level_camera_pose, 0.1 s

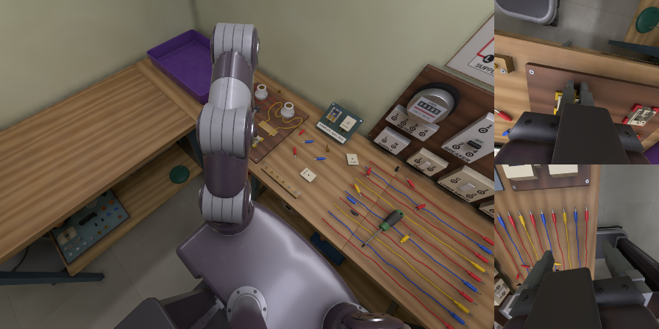R 589 560 -86, 1 100 0, -62 1 -79, 94. L -10 717 493, 1 100 0, -71 1 70, 13. Base. Camera 732, 0 88 48, 100 0 0
R647640228501600500438501421094 L497679373501600500429501570013 B500500500

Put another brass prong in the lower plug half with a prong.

R647640229501600501438501421094 L497679373501600500429501570018
